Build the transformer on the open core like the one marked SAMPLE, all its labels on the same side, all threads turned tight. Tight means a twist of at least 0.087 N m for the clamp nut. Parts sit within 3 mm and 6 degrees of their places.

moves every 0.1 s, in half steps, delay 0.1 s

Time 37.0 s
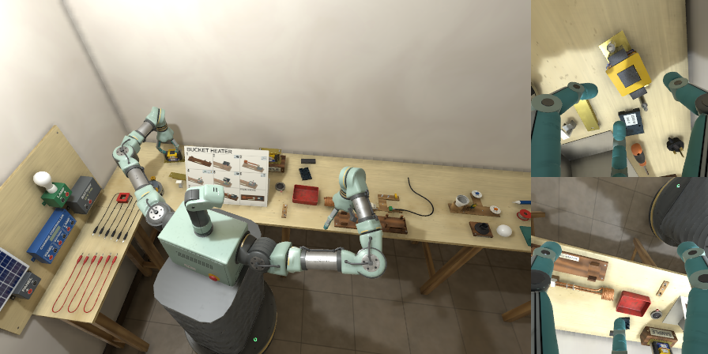C550 R565760417500600500407500538142t500418647i571541647m429541647e573728352 L356794552501600502495499600078t500565647i533481647m467481647e332741484

L618428476499510502500
L620440475499510502500
L608450478497510501500
L593456480497508501500
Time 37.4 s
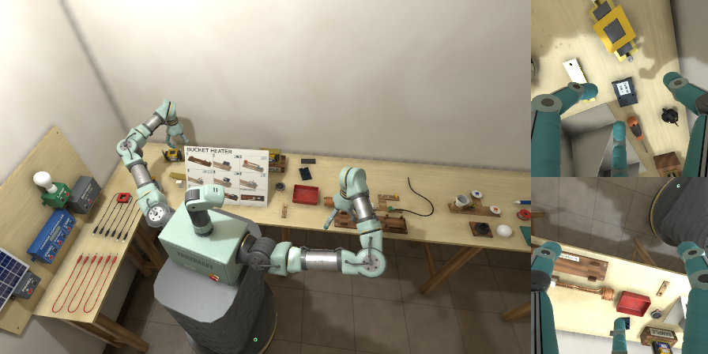C550 R565760417500600500407500538142t500418647i571541647m429541647e573728352 L374782549500600501500499600078t500565647i533481647m467481647e338735487

L574464484
L557472487500504500500
L535482492
hold
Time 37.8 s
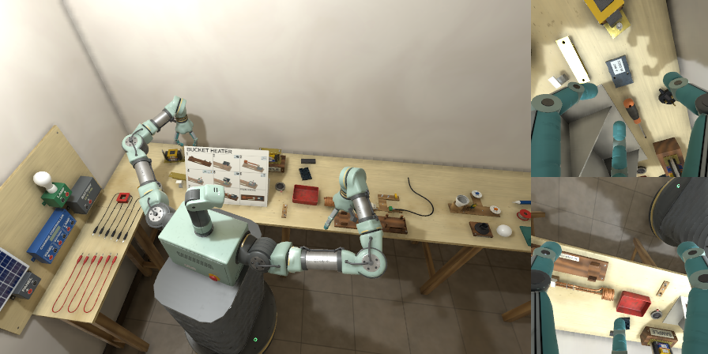C550 R565760416500600500407500538142t500418647i571541647m429541647e573728352 L386777546500600500503500600078t500565647i533481647m467481647e344731490

hold
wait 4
L496500498
hold
hold
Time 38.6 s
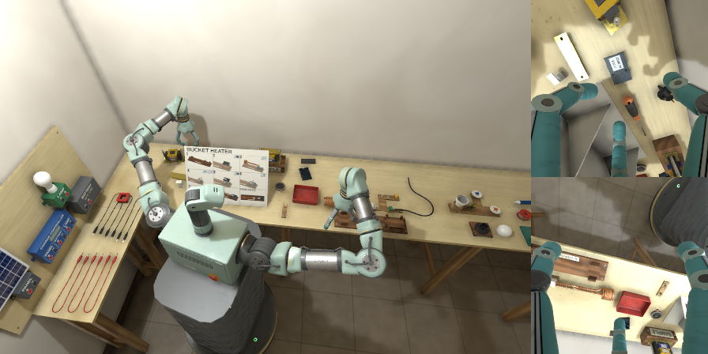C550 R565760416500600500407500538142t500418647i571541647m429541647e573728352 L387776546500600500503500600078t500565647i533481647m467481647e345730490

hold
hold
B500498500
B502493500
B504485500
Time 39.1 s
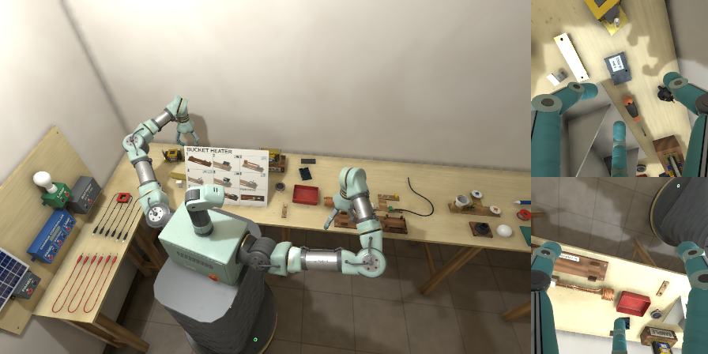C550 R565760416500600500407500538142t500418647i571541647m429541647e573728352 L387777546500600500503500600078t500565647i533481647m467481647e345730490

B506476500
B508468500
B510460499
B512453499
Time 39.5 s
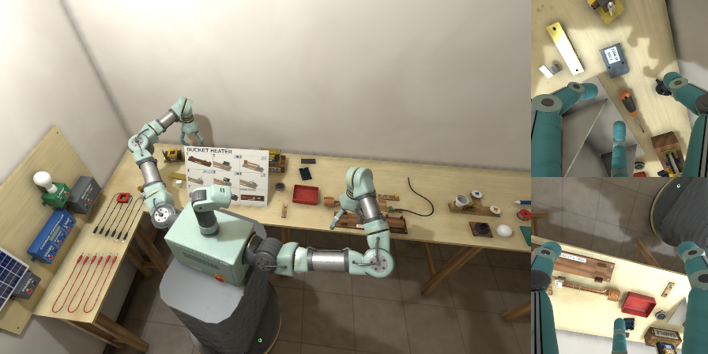C550 R573759416500600500407500538142t500418647i571541647m429541647e582728351 L395777545500600500503500600078t500565647i533481647m467481647e354730489

B513446499
B514441500
B515436500
B517432500
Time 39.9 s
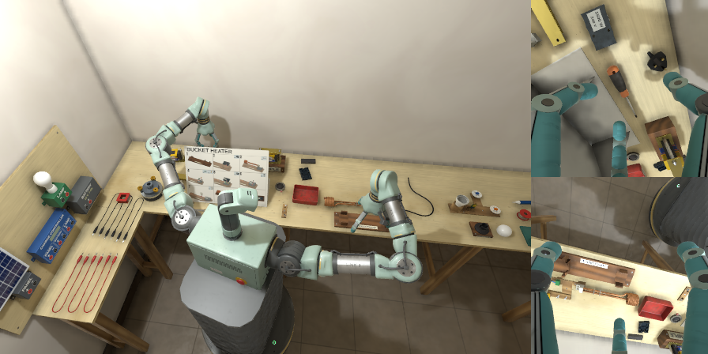C550 R594760412500600500407500538142t500418647i571541647m429541647e602728347 L416777542500600500504500600078t500565647i533481647m467481647e375730486

B518428499
B519425499
B519424499
B519424500
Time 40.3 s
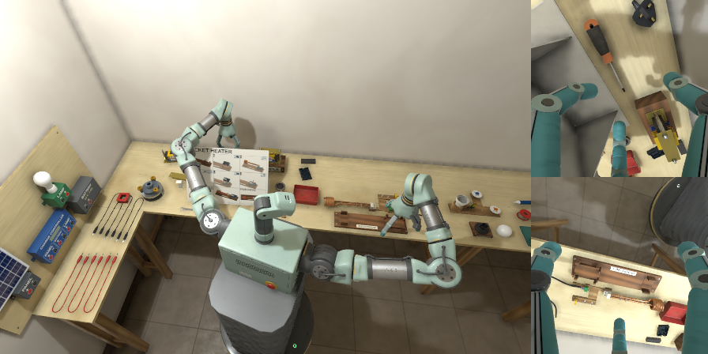C550 R622760408500600500407500538142t500418647i571541647m429541647e631728343 L445777538500600500504500600078t500565647i533481647m467481647e403730482

B518425499
B518426499
B517428499
B517431500
